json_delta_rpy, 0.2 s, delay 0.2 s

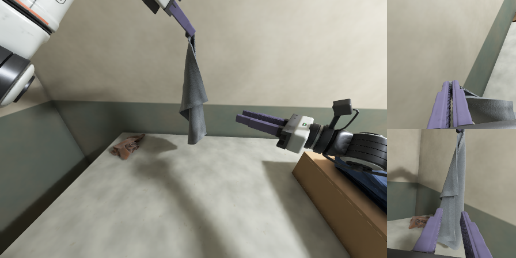R 551 -115 1173, 61 79 -3, 79 -61 0, 34. L 691 74 1414, 75 -44 -49, -66 -58 -48, 5. Base. Head 6 32. Camera 159 9 1358, 85 8 -52, 10 -100 0

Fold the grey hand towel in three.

{"right": {"position": {"x": -0.5, "y": 1.2, "z": 1.7}, "rotation": {"roll": -0.2, "pitch": 0.0, "yaw": 1.3}}, "left": {"position": {"x": 0.8, "y": 0.1, "z": -0.3}, "rotation": {"roll": 3.6, "pitch": -2.4, "yaw": -4.1}, "grip": 0.05}}
